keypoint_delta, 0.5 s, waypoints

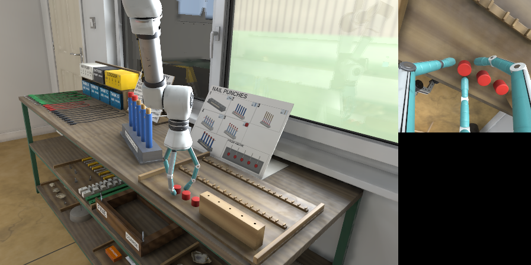R -49 484 808, 0 100 0, 68 1 -73, 41, tips 0 -27 199, 23 14 200, -23 13 199. Base. Camera 509, 1 34 94, 100 -4 0

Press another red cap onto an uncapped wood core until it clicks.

R500502500510500491492499509t500507500i496497500m508495500 B501500500
